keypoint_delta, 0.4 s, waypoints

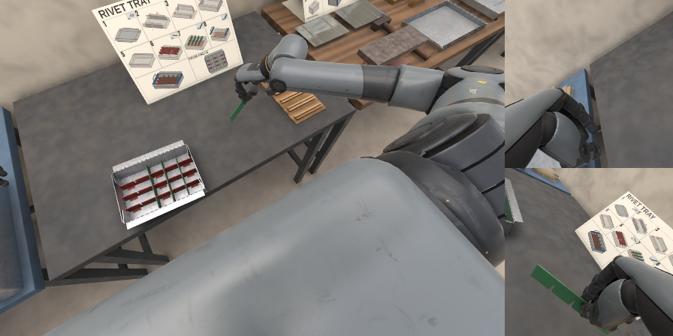R -20 556 515, -7 100 4, -89 -8 46, 0, tips 16 42 123, 24 54 125, 6 54 124, -13 42 57. L -632 508 205, 0 100 0, 73 0 -69, 12, tips 16 -32 123, 25 -61 125, 6 -61 125, -13 -40 67. Base. Camera 1457, 0 91 42, 100 0 0

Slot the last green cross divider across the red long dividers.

R389504410500501501496501490t506535480i498479490m500484491r500499500 L500500500t500500500i500500500m500500500r500500499 B500500500
